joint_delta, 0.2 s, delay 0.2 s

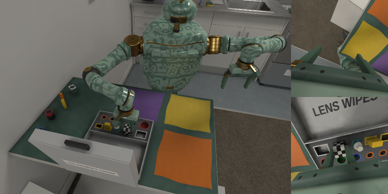R joints 89 48 -68 97 -144 126 17, 552 -272 67, 0 0 -100, -26 -96 0, 33. L joints 136 64 -97 125 155 -123 105, 410 275 208, 0 0 -100, 0 -100 0, 110. Torso joints 202. Base. Camera 1104 -216 798, -73 4 -69, 4 100 1

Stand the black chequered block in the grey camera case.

R488499501499498488505490 B500500500
